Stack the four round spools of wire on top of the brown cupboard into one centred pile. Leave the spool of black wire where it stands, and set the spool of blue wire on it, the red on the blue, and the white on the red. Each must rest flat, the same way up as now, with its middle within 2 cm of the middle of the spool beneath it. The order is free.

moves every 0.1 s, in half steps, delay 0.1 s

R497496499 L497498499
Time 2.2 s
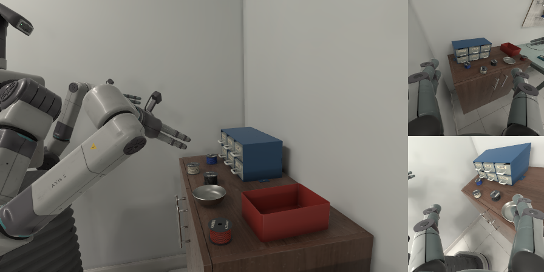C513 R470530415528537589582539458126t500425646i512574647m488574647e385568343 L411514530594527477476502403126t500575645i512426647m488426647e307576516

R502502517497504499500t500506500i500494500m500494500
R509512545492508502500t500512500i500489500m500489500
R514520572487512505500t500511500i500489500m500489500
R518528589484516504500t500509499i500490499m500490499
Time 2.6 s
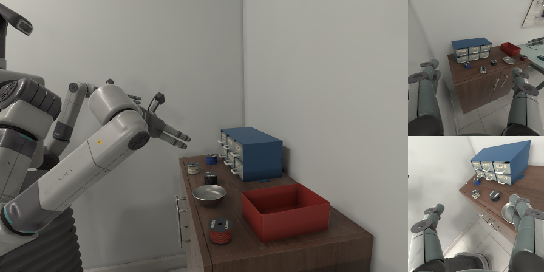C513 R472532421531541586580538453114t500434646i512565647m488565647e386567343 L411514530594527477476502403126t500575645i512426647m488426647e307576516

R520530597483518502500t500507500i500489500m500489500
R521530599482518505500t500506500i500489500m500489500
R522530601482518505500t500506500i500490500m500490500
R521530599481518503500t500506500i500496500m500496500
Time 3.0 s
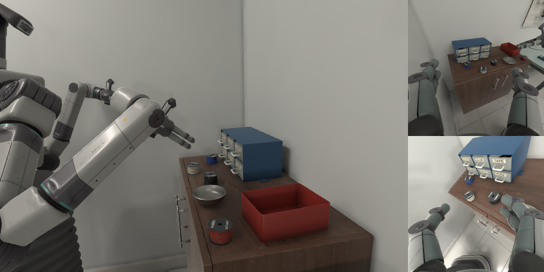C513 R478540442539553575572534439092t500443646i512552647m488552647e401562339 L412514530594527477476501403126t500575645i512426647m488426647e307576516

R522530601481520503500t500507500i500496500m500496500
R523528603482520505500t500498500i500498500m500498500
R521528599484518504500t500502500i500493500m500493500e649422559
R519526596484516504500t500502500i500499500m500499500
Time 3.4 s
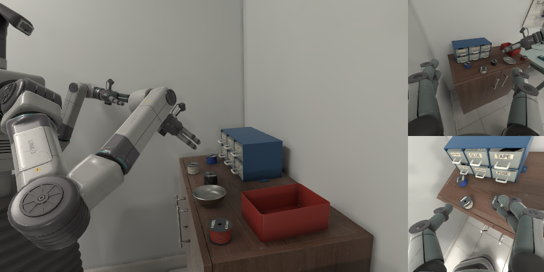C513 R484547463546564562561527426083t500447646i512547647m488547647e431550342 L412514530594527477476502403126t500575645i512426647m488426647e307576516

R516522577486514503500t500504500i500498500m500498500
R513514552489512501500t500504500i500502500m500502500
R506508535494508501500e555418537
R506506526495506503500e539444537
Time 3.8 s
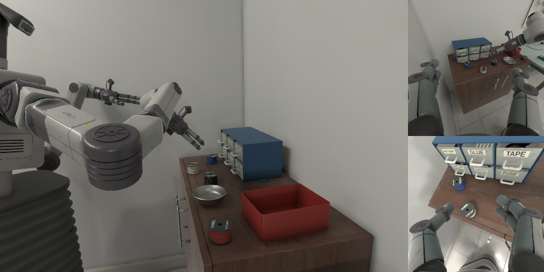C513 R488553478550570551554521418077t500451646i512546647m488546647e456529354 L412514530594527477476501403126t500575645i512426647m488426647e307576516

R510506524495506503500e529478539
R508506525496506500500e519516542
R505506529496504500500e511548548
R509512540492506502500
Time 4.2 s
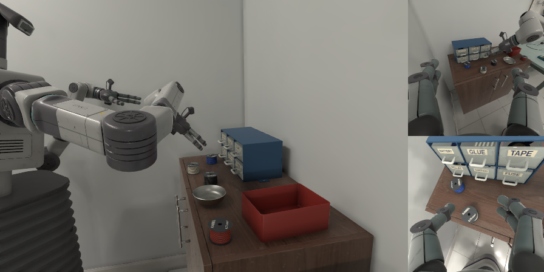C513 R490555484552573545549518415077t500452646i512546647m488546647e463526365 L412514530594527477476501403126t500575645i512426647m488426647e307576516

R515520564488512504500
R517526588486516503500
R518528598484516504500e502556651
R519528600484516504500e501526648
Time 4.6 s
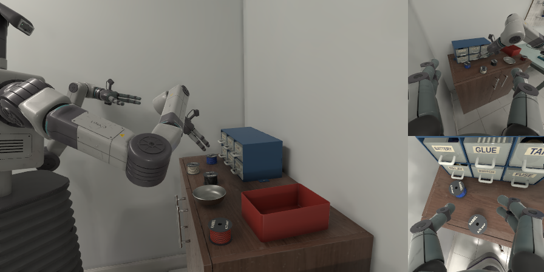C513 R494560498553578535542512410077t500452646i512546647m488546647e464541384 L412514530594527477476501403126t500575645i512426647m488426647e307576516

R521528599483518502500e503494640
R520528588483516502500e503470622 L496496497
R517518570489512501500e499464592
R509512545496506500500e498474557
